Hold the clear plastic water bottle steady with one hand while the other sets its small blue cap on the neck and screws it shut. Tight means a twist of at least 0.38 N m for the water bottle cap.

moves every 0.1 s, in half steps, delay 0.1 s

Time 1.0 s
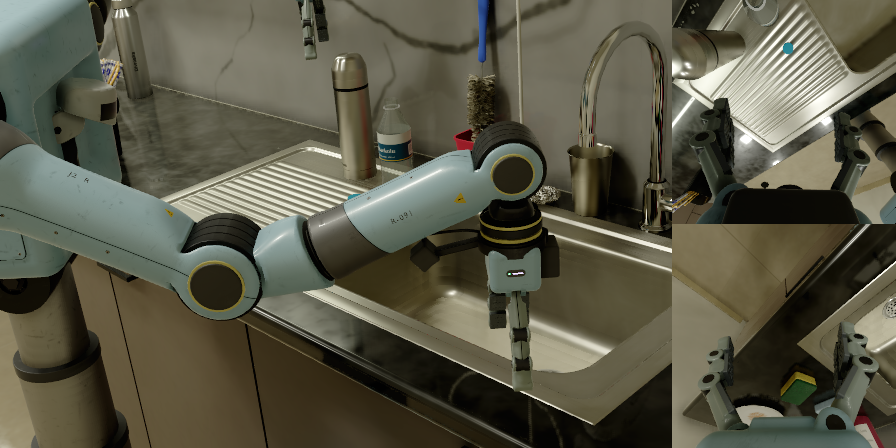C525 R532649463500600499506501600104e456615468 L478606655500600500493500400104e401543673

hold
L506506502504494495500
L519518506510486484495
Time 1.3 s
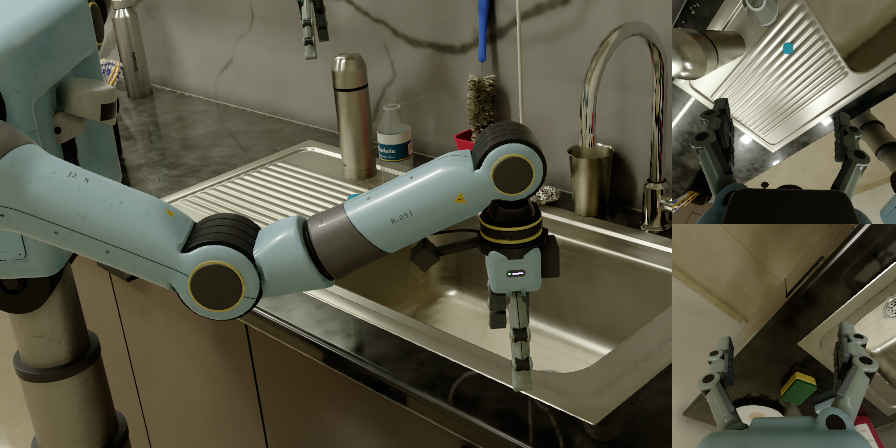C525 R532649462500600499506501600104e456614468 L479606655501600501495501400104e401544674

L539534509515474469500
L557546513521460456495
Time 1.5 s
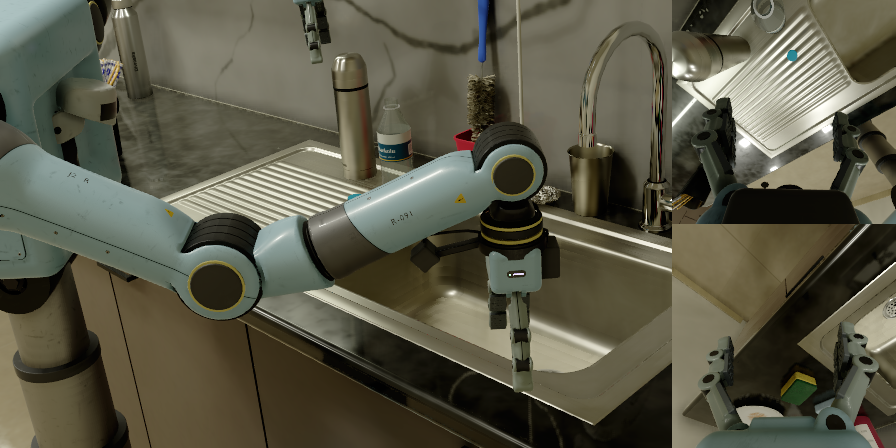C525 R532649462500600499506501600104e456614468 L482609656510599506503506400099e401552676

Re500500500 L568550512522454448500e508622515
Re500500500 L566546510520454448500e510620508
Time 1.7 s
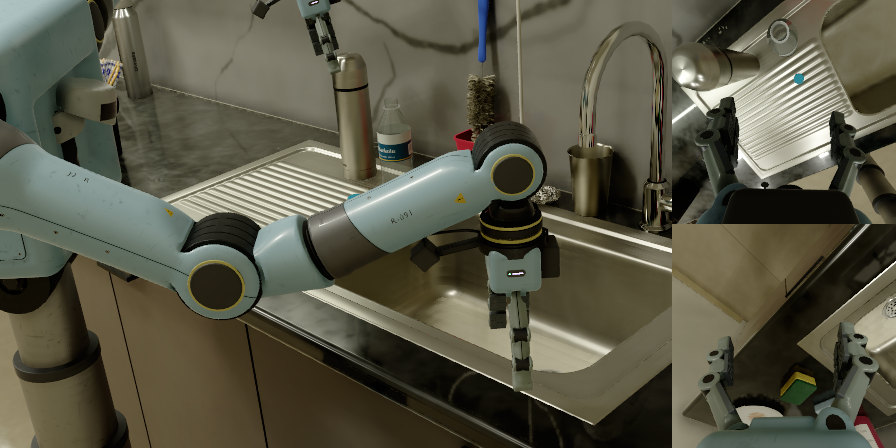C525 R532649463500600499506501600104e456614468 L489614657524596517520512403096e401563678

Re500500500 L563542507516456446497e511632498
R498498499 L558542509513456443500
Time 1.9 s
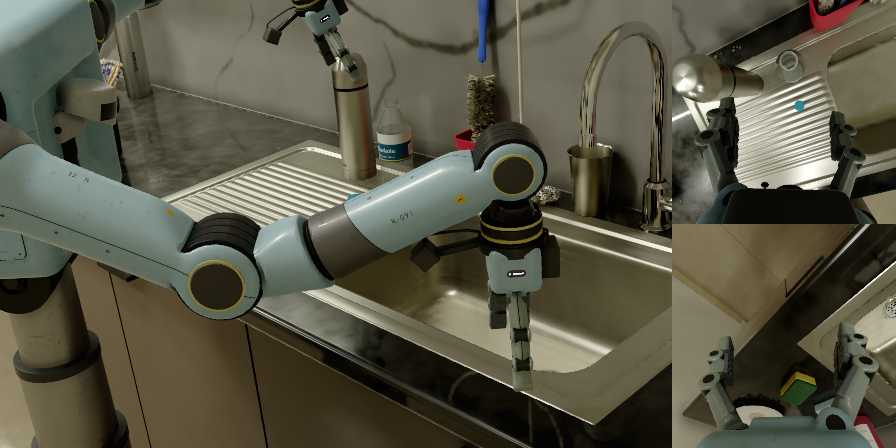C525 R533649463500600499506501600104e456614468 L495619658538589527537512408093e402576678

L552540507510458444500
L537530504507466454500
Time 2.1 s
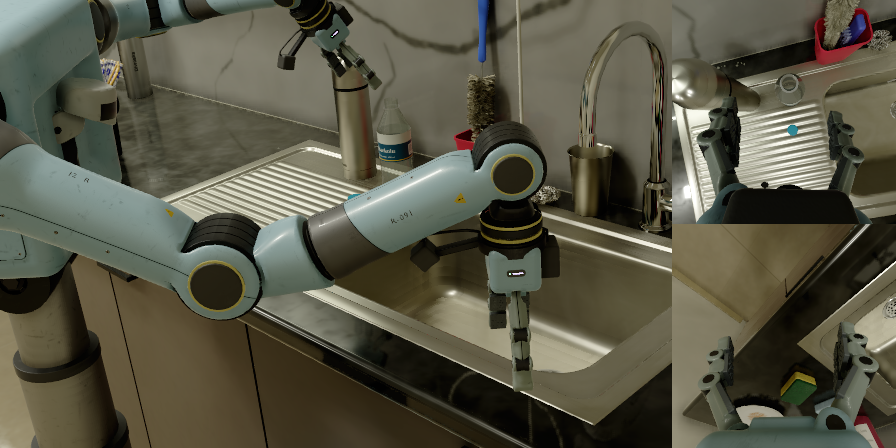C525 R532649463500600499506501600104e456614468 L499622659547581534549508413093e403583677

L523520499505476468500
L508508501503488484500
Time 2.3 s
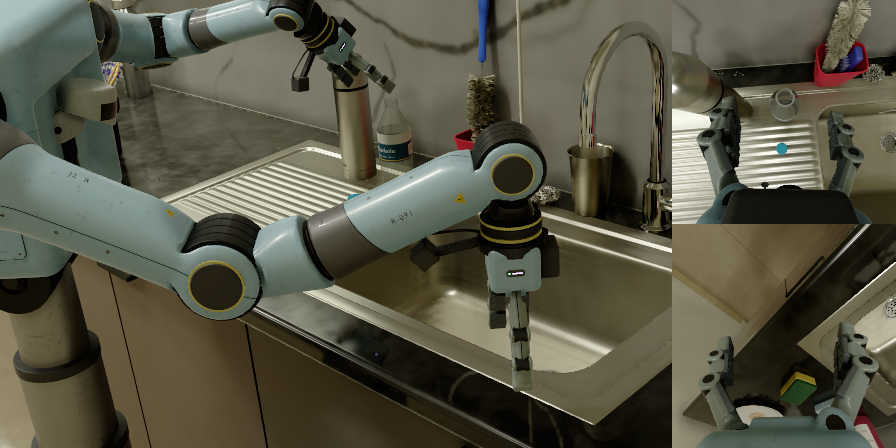C525 R532649463500600499506501600104e456615468 L503625659555572542560501420093e403600672

hold
hold
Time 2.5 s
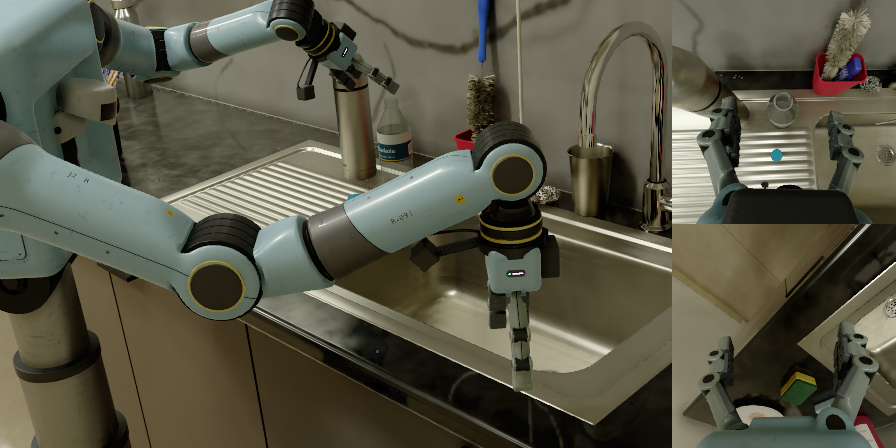C525 R532649463500600499506501600104e456614468 L503625659556571544561500421093e404602671

hold
L503522503500500500496
L508546507500500500492
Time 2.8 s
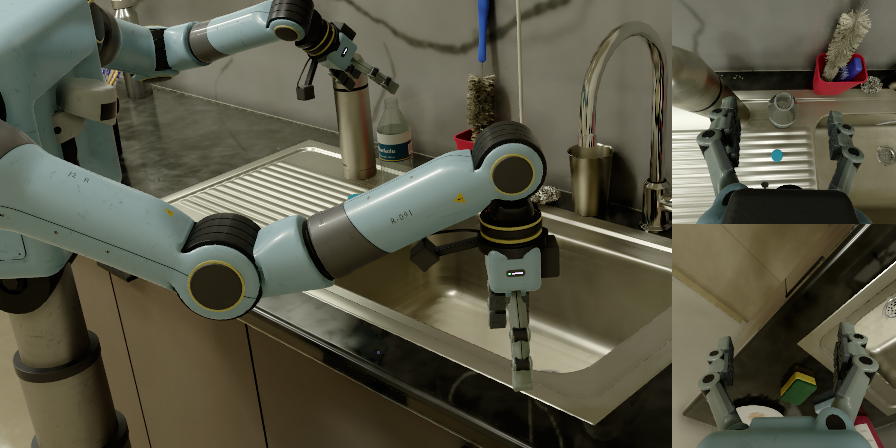C525 R532649463500600499506501600104e456614468 L503626659556571544561500421093e403603671

L515574511
L518588515500500500497
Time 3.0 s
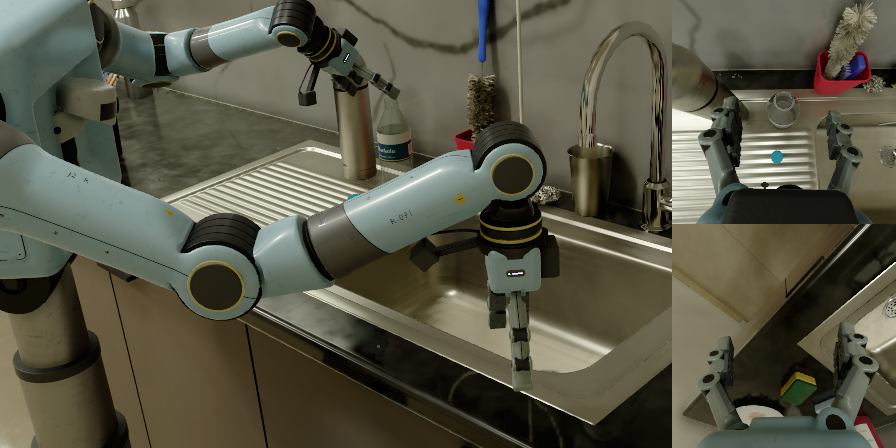C525 R532649463500600499506501600104e456615468 L505631660556571544561500421085e403610668

L520586515
L518570515
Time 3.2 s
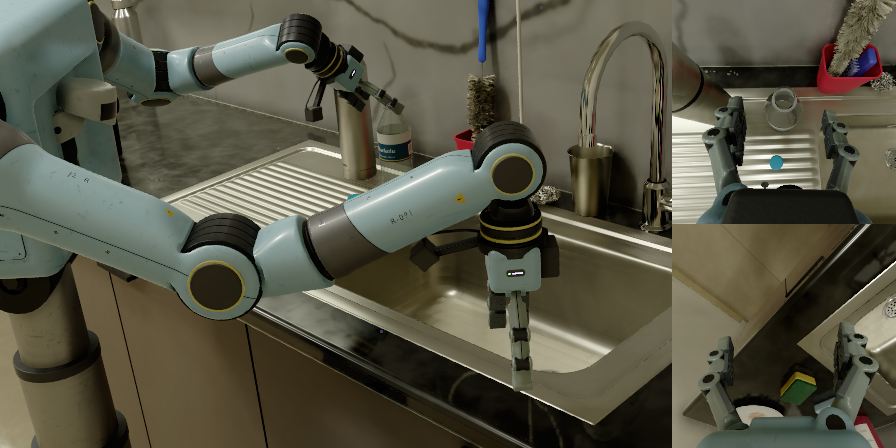C525 R532649463500600499506501600104e456615468 L507641662555571543561500421083e402618664

L518556515
L518552515501500498497
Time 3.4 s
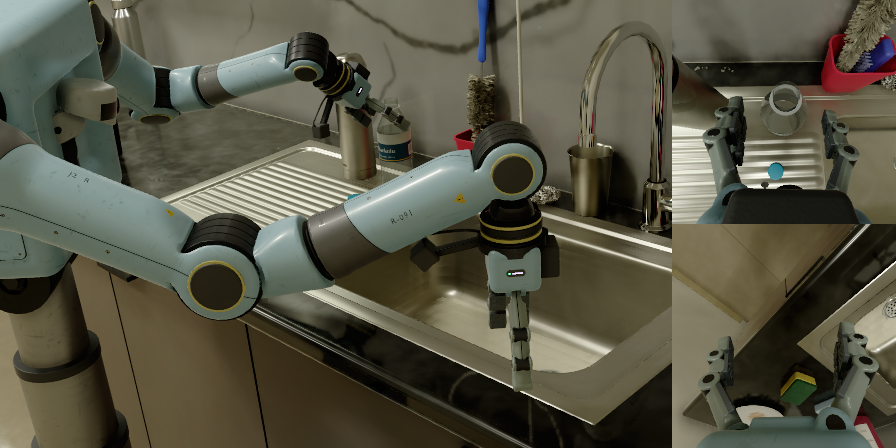C525 R532649463500600499506501600104e456615468 L509648663555571544561501421083e402622660

L519546513
L517538512
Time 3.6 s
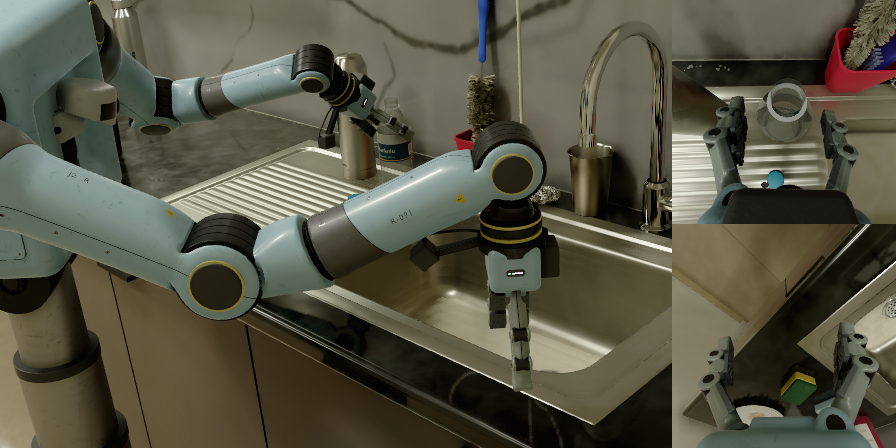C525 R532649463500600499506501600104e456615468 L510653665556571544561500421080e403626657

L510520508
hold
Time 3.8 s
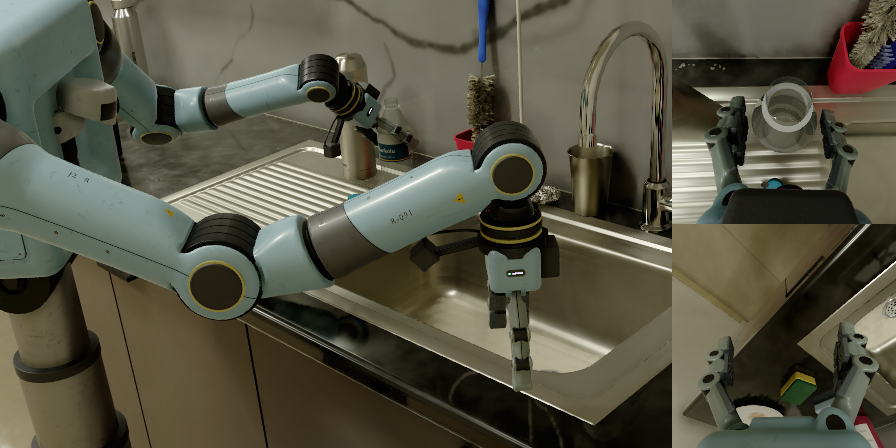C525 R532649463500600499506501600104e456615468 L512656666556571544561500421080e403627656

hold
L498500499500500500474
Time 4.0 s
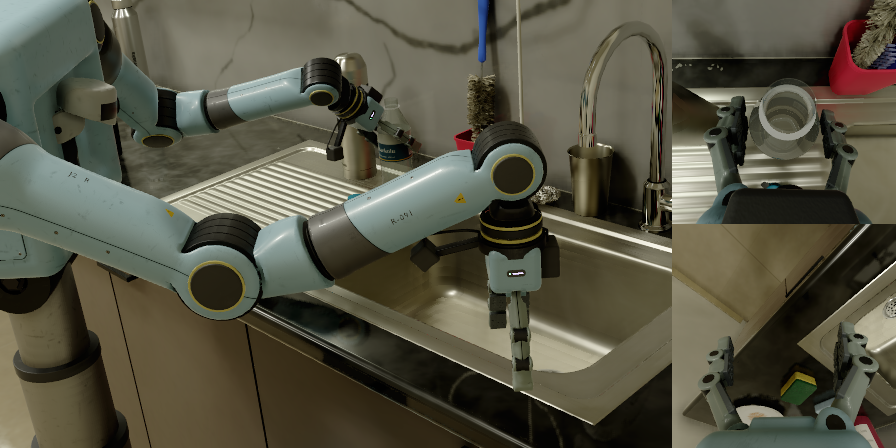C525 R532649463500600499506501600104e456615468 L512657666556570544561500421080e403628655

L500500500
hold
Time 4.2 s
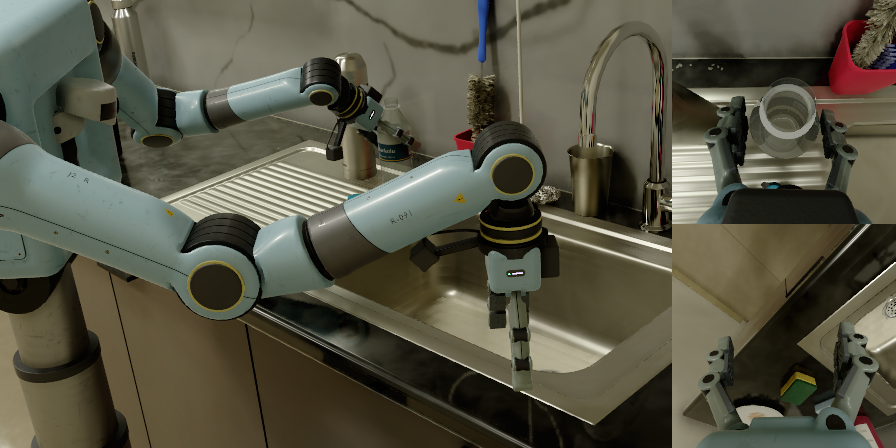C525 R532649463500600499506501600104e456615468 L512657666556571544561500421073e403628655

hold
hold
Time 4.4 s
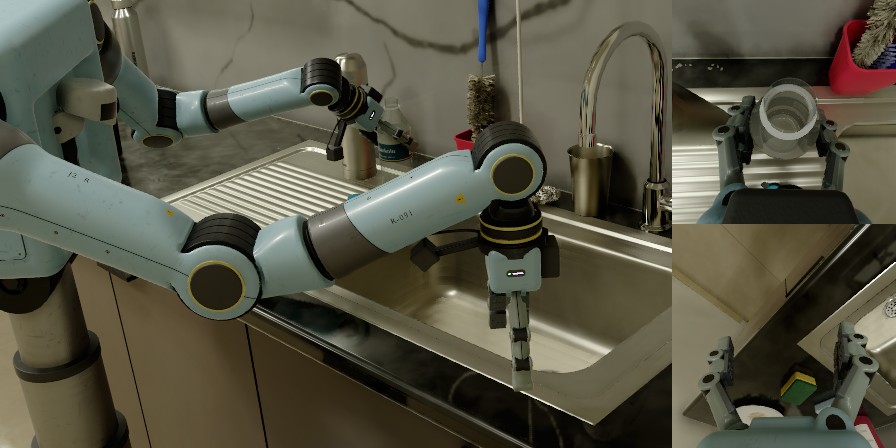C525 R532649463500600499506501600104e456615468 L512657666556571544561500421059e403628655

hold
hold
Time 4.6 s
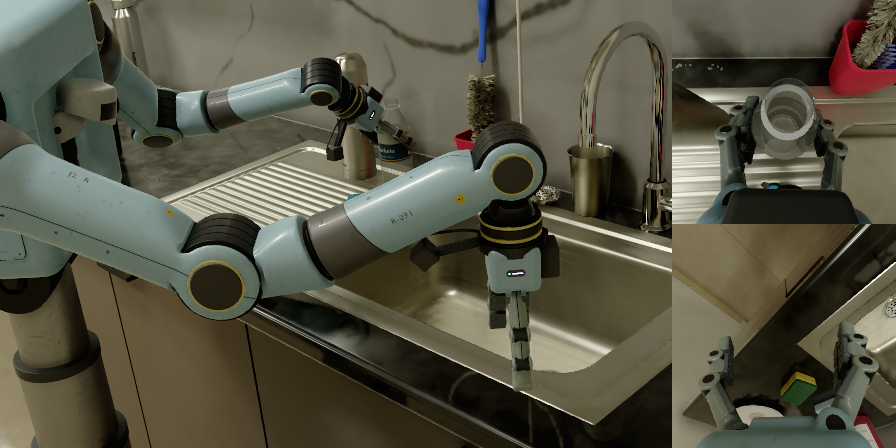C525 R532649463500600499506501600104e456615468 L512657666556571544561500421056e403628655

hold
hold
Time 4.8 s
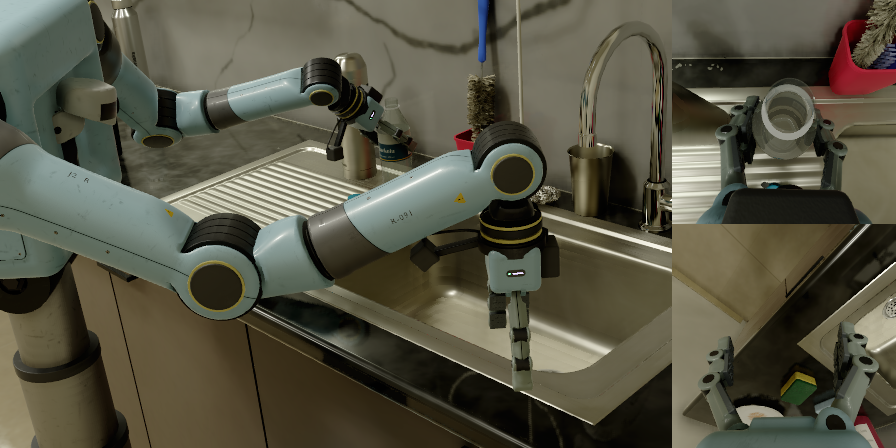C525 R532649463500600499506501600104e456615468 L512657666556571544561500421055e403628655

hold
L497498501
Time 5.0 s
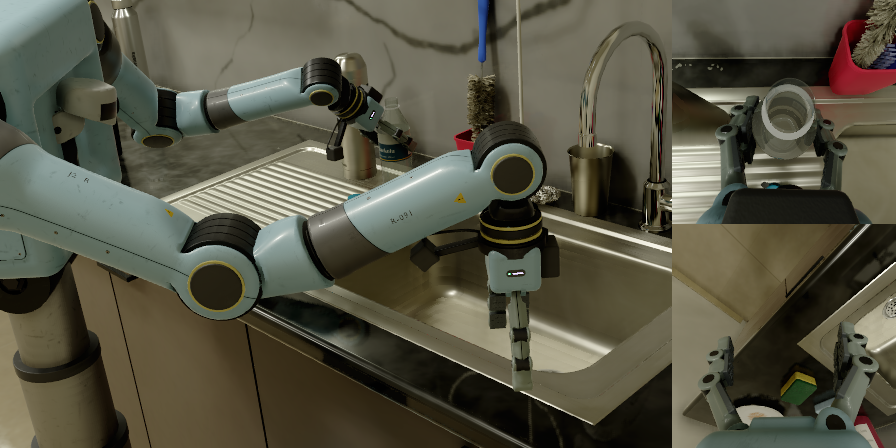C525 R532649463500600499506501600104e456615468 L512657666556571544561500421056e403628655

hold
hold
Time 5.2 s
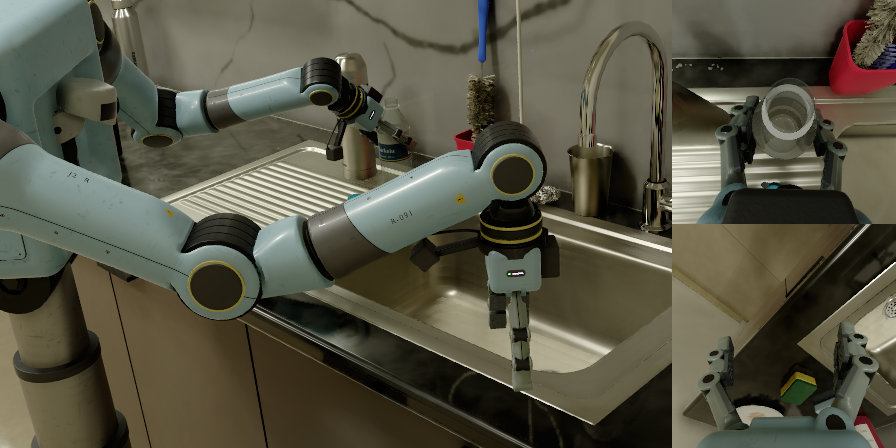C525 R532649463500600499506501600104e456615468 L512657666556571544561500421056e403628656

hold
R500496500 L500494500
R500484500e500484500 L500482500e500484500
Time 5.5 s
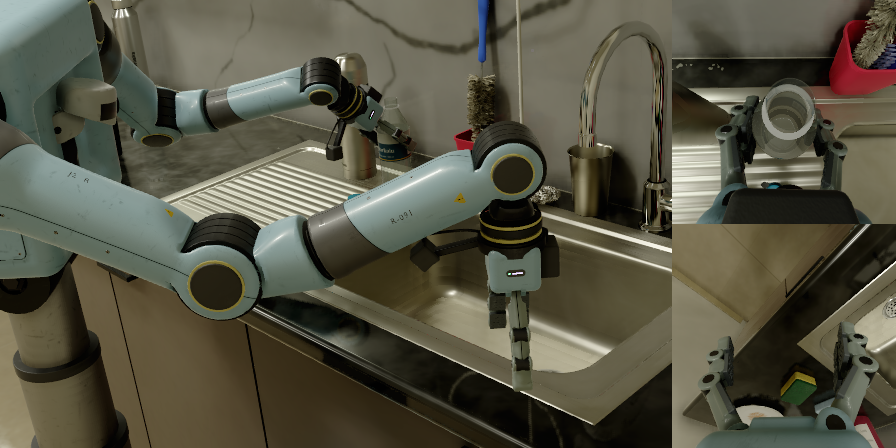C525 R532649463500600499506501600104e456614468 L512657666556571544561500421056e403628656

R500466500e498466499 L500466500e498468499
R498448499e500452500 L498450499e500454500
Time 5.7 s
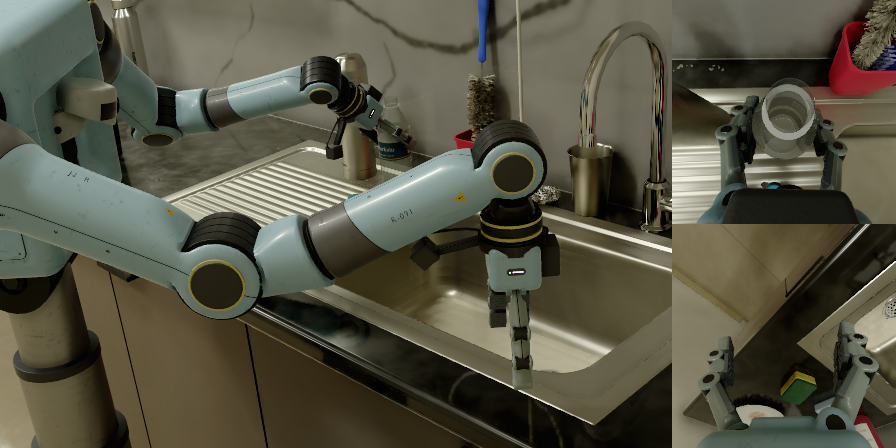C525 R533647463500600499506501600104e456611468 L512655666556571544561500421056e403625656

R498444499e500450500 L498444499e499452502
R498448499e500450500 L500446500e501452503
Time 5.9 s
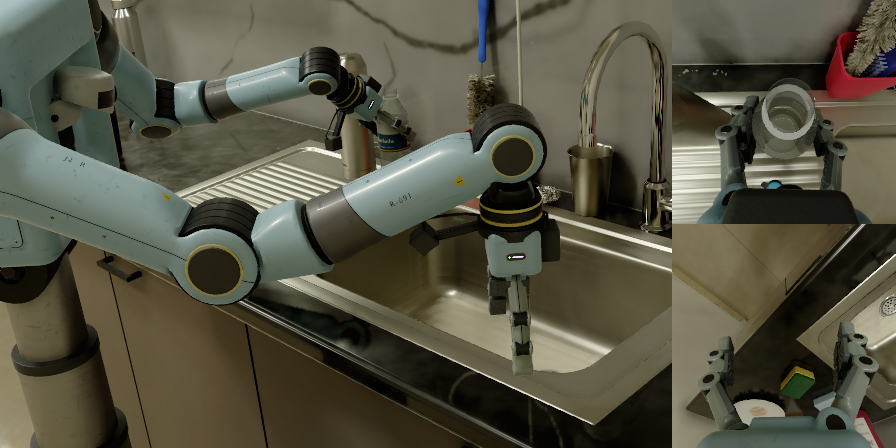C525 R532641463500600499506501600104e456606468 L512649666556570544561500421056e403620656

R500454500e498452499 L500454500e501456498
R498456499e498454499 L499458497e499458497
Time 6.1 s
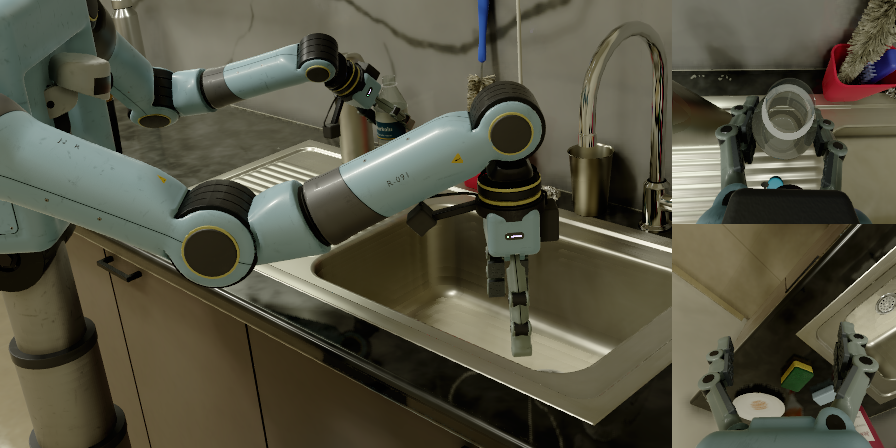C525 R532636463500600499506501600104e456601468 L512644667556571544561500421056e403615656

R498456499e498454499 L499456497e499458497
R498456499e500454500 L500454500e498456499
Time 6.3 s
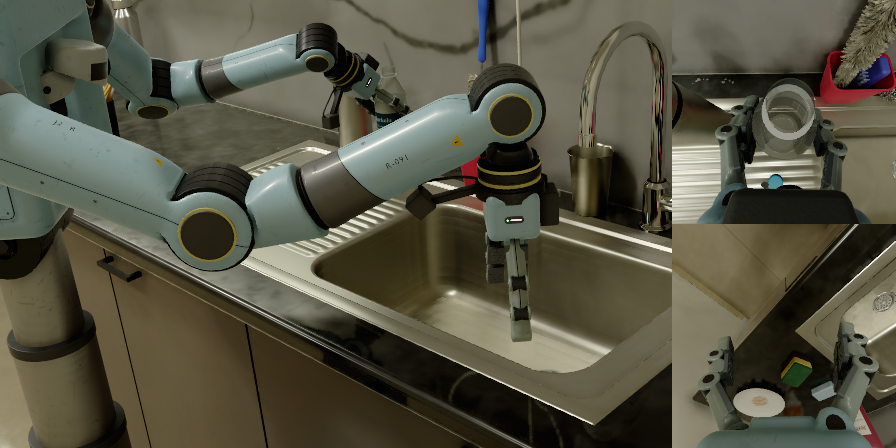C525 R532631463500600499506501600104e456596468 L512640666556571544561500421056e403611655

R500458500e500454500 L500456500e500456500
R500466500e497458501 L500466500e497462497
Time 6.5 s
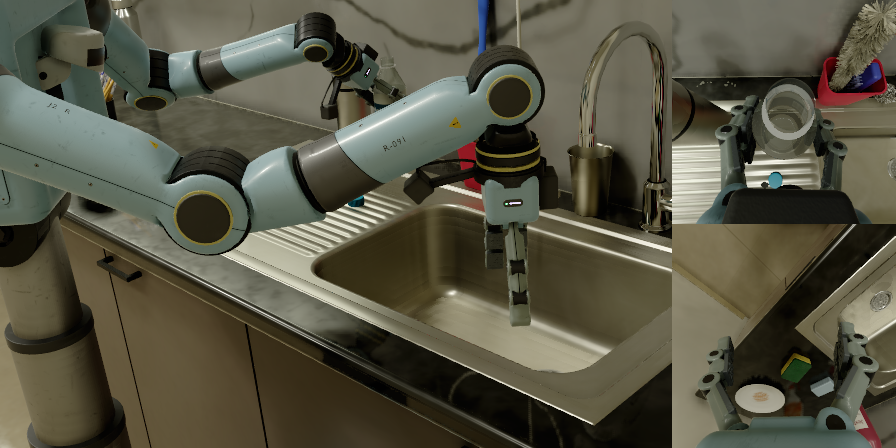C525 R532627462500600499506501600104e456592468 L512635666556571544561500421056e403607655

R500480500e497470501 L498480499e496474494
L498494499500500500500
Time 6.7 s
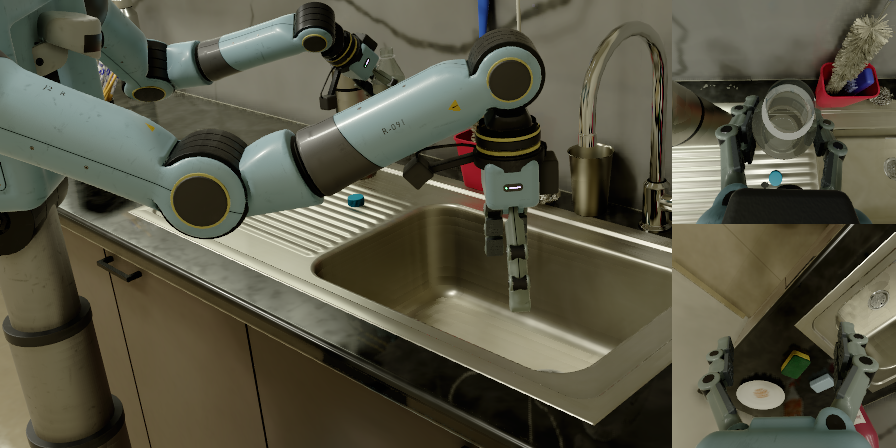C525 R532624463500600499506501600104e456590468 L512632666556571543561500421056e403605655

hold
hold
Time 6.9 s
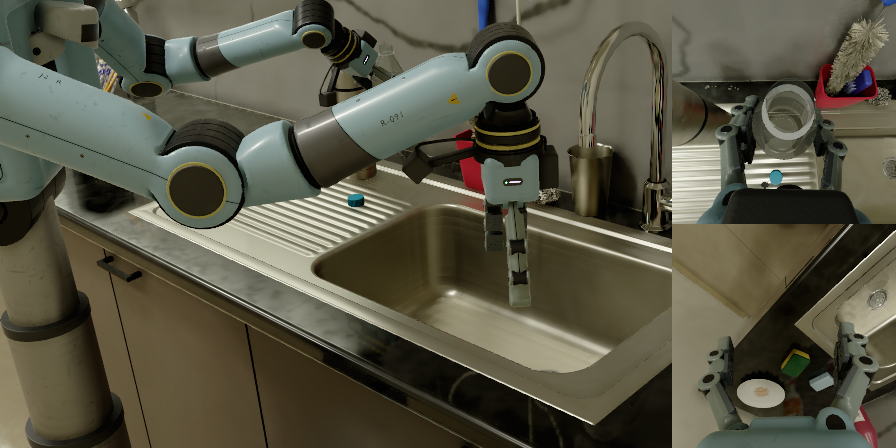C525 R532624462500600499506501600104e456588468 L512632666556571544561500421056e403604654

hold
hold
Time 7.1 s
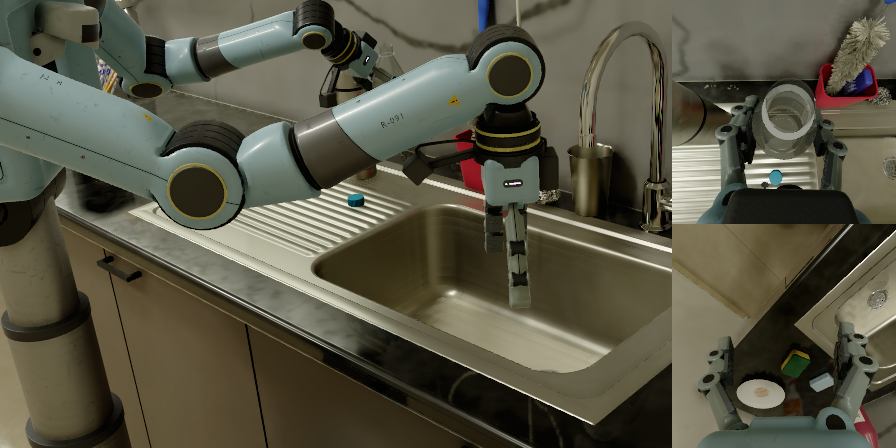C525 R532624463500600499506501600104e456588468 L512632666556571543561500421056e403604654

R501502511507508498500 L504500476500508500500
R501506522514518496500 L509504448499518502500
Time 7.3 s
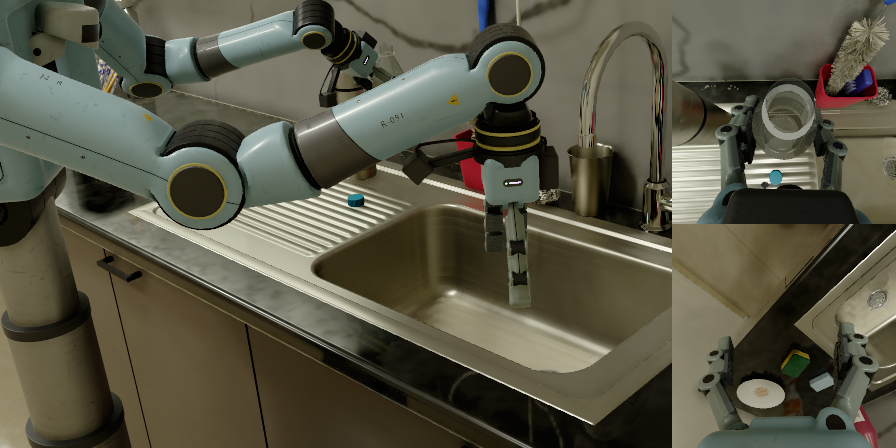C525 R532624463500600499506501600104e456588468 L512632666556571543561500421056e403604654

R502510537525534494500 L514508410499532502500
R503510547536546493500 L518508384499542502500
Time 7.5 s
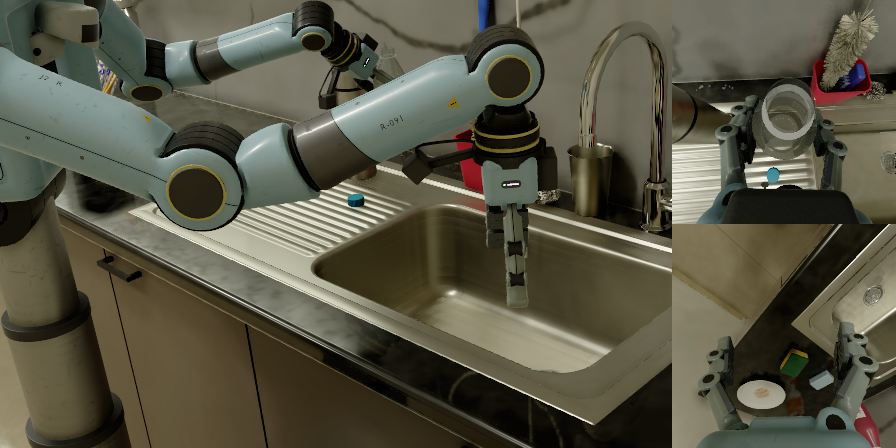C525 R533625466502600505514495599104e455590467 L513633660559571539555501416055e403607651

R500510557544552496500 L523508370500546500500
R497508558547554499497 L530508369500546500500
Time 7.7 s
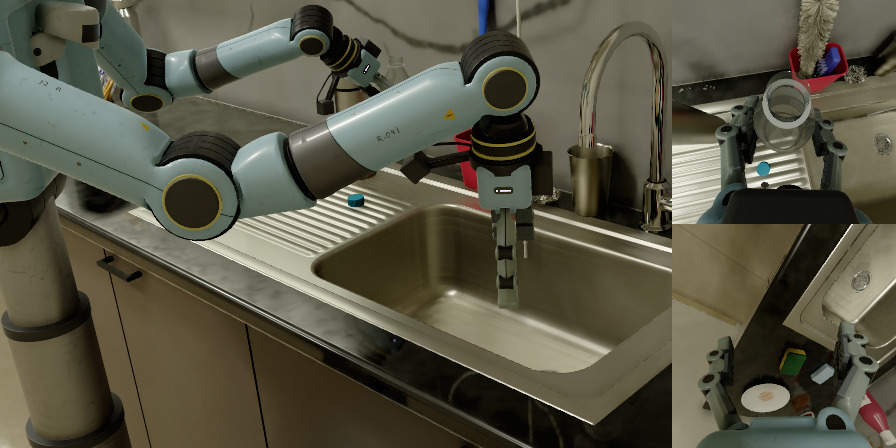C525 R533626471506598518531481593104e452593466 L515634647563572529541501409055e404613644

R494506561547554503500 L534508368498546499500
R492504561549554506496 L536508369498546499500
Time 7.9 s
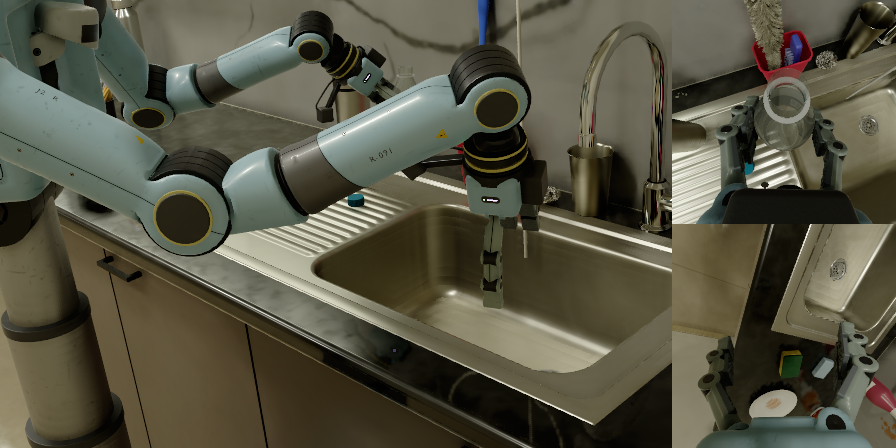C525 R533627477511594532547467582101e449597465 L519635634567572519526501403055e407618635

R490502562550554508500 L536508369499546497500
R488500561551552511500 L534508368498544499500
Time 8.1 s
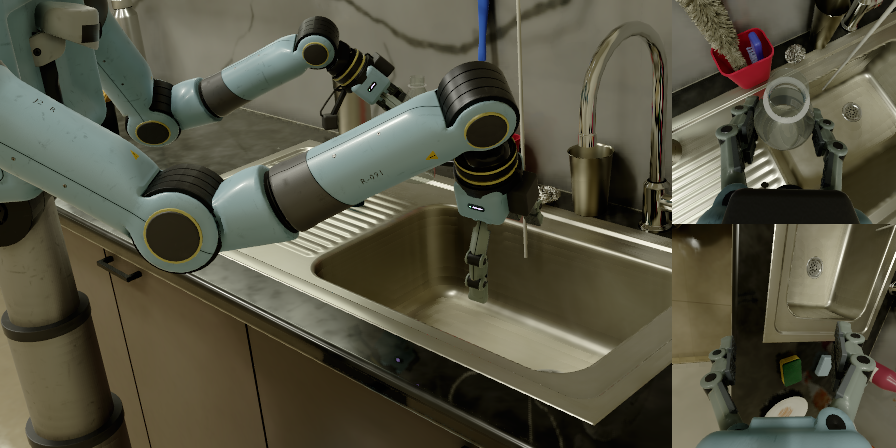C525 R532627483516588544562456565100e446602464 L522636621569571508511501401056e410622626

R488500559552550514500 L532508367498544499500
R489498558554550516500 L532506369500546500500
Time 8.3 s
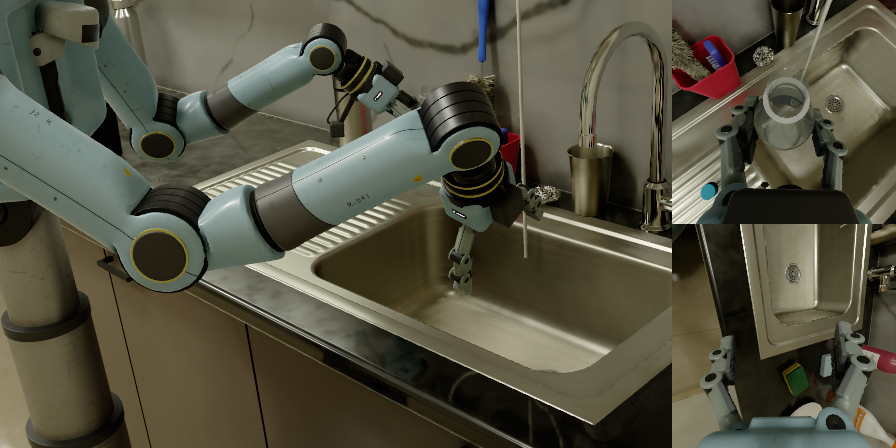C525 R531627489522580555574449544100e441606464 L526637608570571497495500400056e414624616

R490498556555548519500 L530508369500546500500
R488496555557546519497 L527506370500546500500
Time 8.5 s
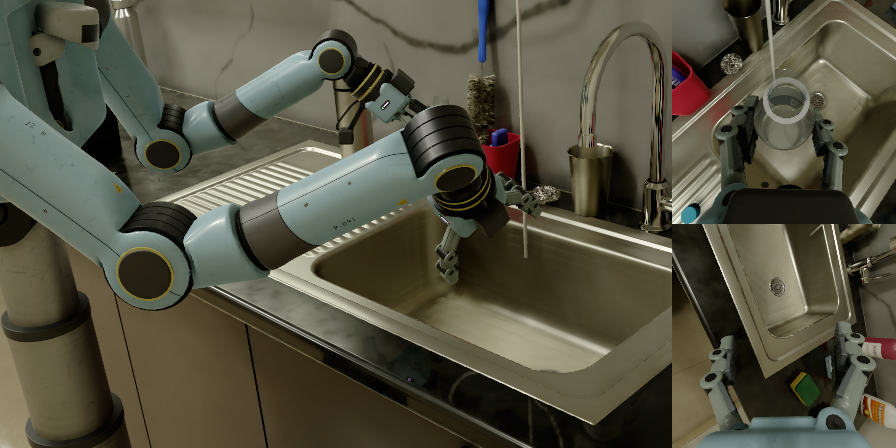C525 R530627495528571565583448521100e436611464 L529638594569571486479500402056e418625607

R486496552558542522500 L525508369498544499500
R485494552557540524500 L525508369498544499500
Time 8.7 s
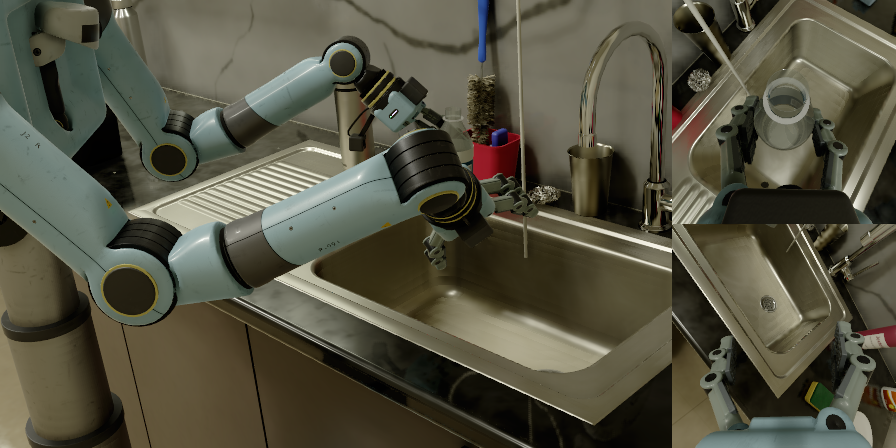C525 R529627501535560572588452498097e431615465 L532638581566571475464501407056e422625598

R485492552559538526500 L525508369500544500500
R485492552559538526500 L525506371500544500500
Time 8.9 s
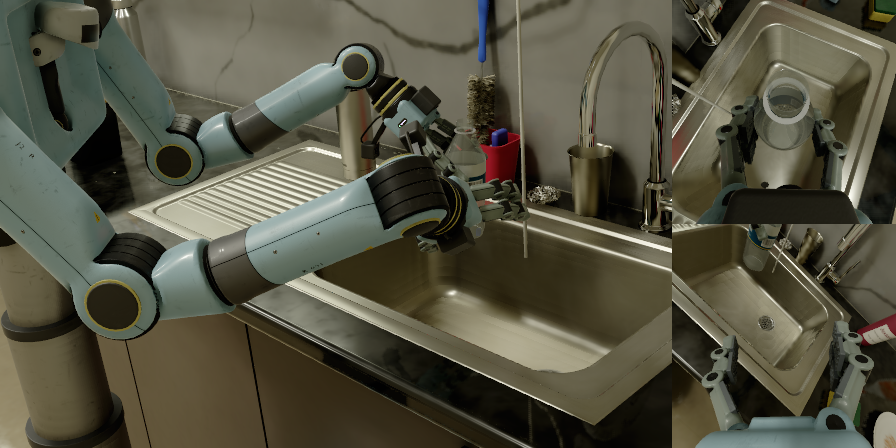C525 R527627506540548578590462477097e425619467 L535639568561571465451500413056e427623590

R486494548557534526500 L521506374500544500500
R487494540549528523500 L516506383498540499500
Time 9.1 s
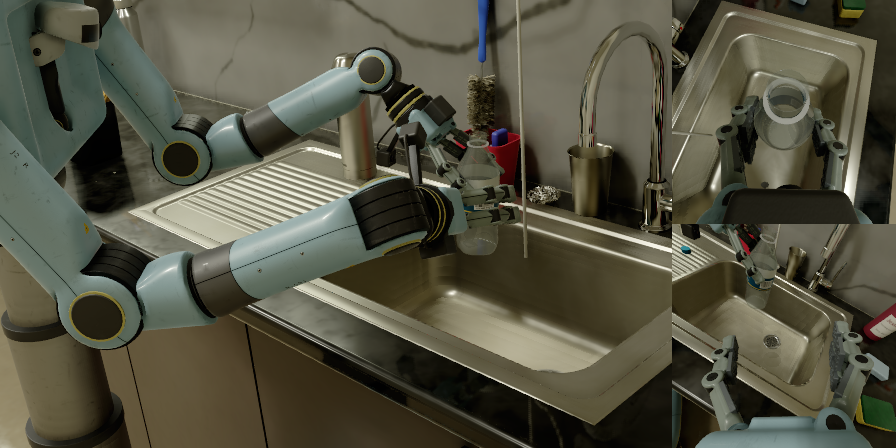C525 R526626511547536581588477458097e420623471 L538640555555571456438500422056e432619583

R490494528539520517500 L511504406498532499500
R494496517526514511500 L505502436499522502500
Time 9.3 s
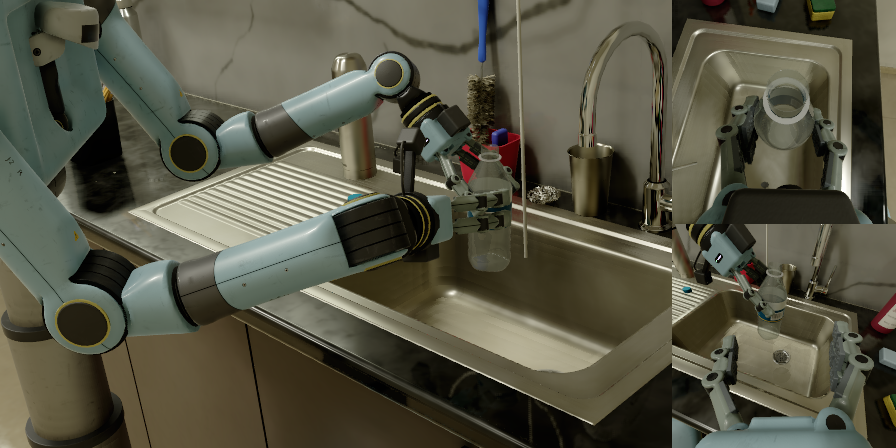C525 R525626515552526581585492448097e416624473 L540641543549571449428500431056e435616579

R497498509515508505500 L502502469
R497498503 L501500492500504500500
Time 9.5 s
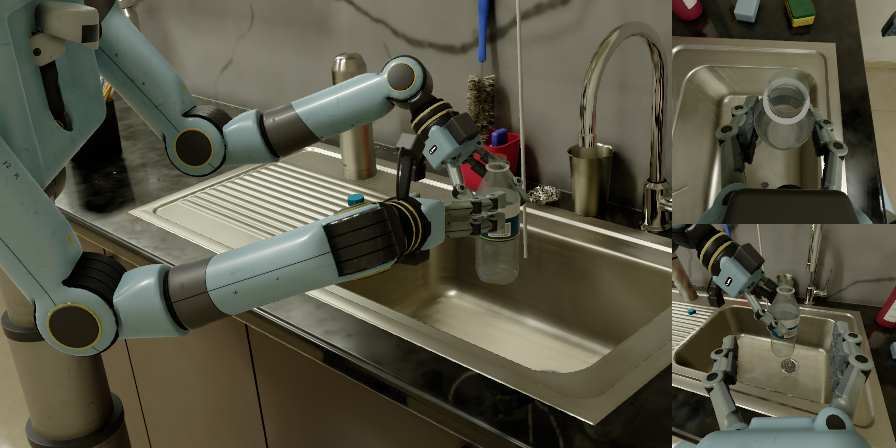C525 R524625516555522581583499444097e414625475 L540641537545571446423500436056e437614577

hold
hold
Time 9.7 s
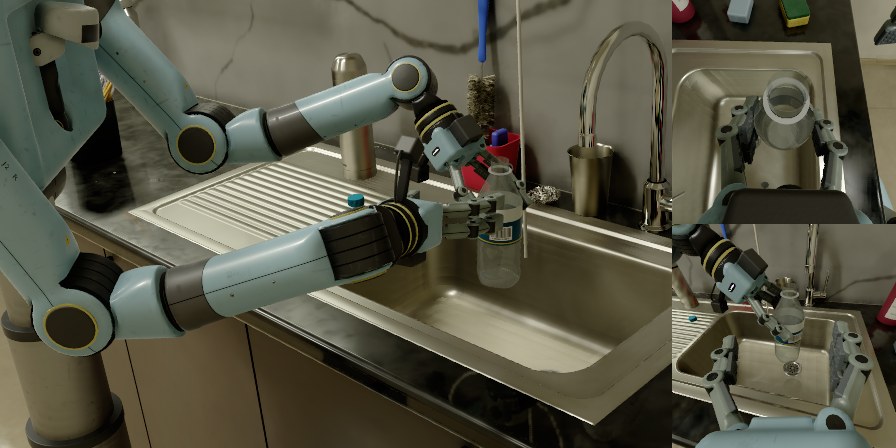C525 R524625517555521581582500443097e413625475 L540641537545571445423500437056e437614577

L497500501
R503510503500500500497
